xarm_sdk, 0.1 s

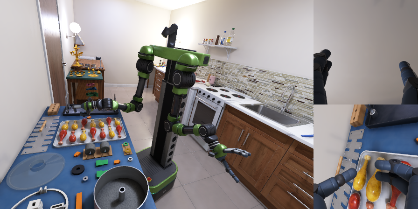R 635 -245 103, 51 -59 -62, -80 -7 -59, 30, tips 0 -24 129, 12 23 131, -12 23 131. L 192 731 190, 22 97 8, 2 7 -100, 126, tips 0 75 145, 12 -74 147, -12 -74 147. Base. Camera 864 795 652, -65 -66 -39, -75 65 15
right.set_servo_cartesian([635.2, -245.2, 102.9, -136.5, -30.5, -111.0])
right.set_gripper_position(202)
right.move_thumb(0.0, -23.8, 129.0)
right.move_index(11.5, 23.3, 130.6)
right.move_middle(-11.5, 23.2, 130.5)
left.set_servo_cartesian([192.1, 731.3, 189.8, -85.6, 0.0, -12.6])
left.set_gripper_position(850)
left.move_thumb(0.0, 75.2, 145.4)
left.move_index(11.5, -74.1, 146.5)
left.move_middle(-11.5, -74.1, 146.5)
base.move(0.0, 0.0, 0.0)

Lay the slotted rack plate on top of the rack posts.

right.set_servo_cartesian([709.1, -243.9, 101.3, -136.3, -18.3, -110.1])
right.move_thumb(0.0, -24.1, 129.0)
right.move_index(11.5, 23.3, 130.7)
right.move_middle(-11.5, 23.3, 130.6)
left.set_servo_cartesian([191.8, 731.2, 189.8, -85.5, 0.0, -12.6])
base.move(0.0, 0.1, 0.0)
